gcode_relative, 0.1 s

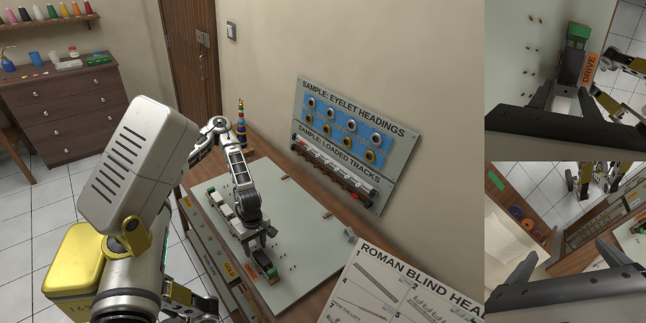R 270 -299 315, 0 0 -100, 0 100 0, 110. L 347 132 64, 8 -15 -99, -90 -43 -1, 52. Base. Camera 259 -366 862, 8 77 -64, 99 -11 -1

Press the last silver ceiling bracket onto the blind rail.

T2 G91 G1 X0.9 Y0.4 Z6.6 A0.2 B-0.1 C-0.3 S52.4
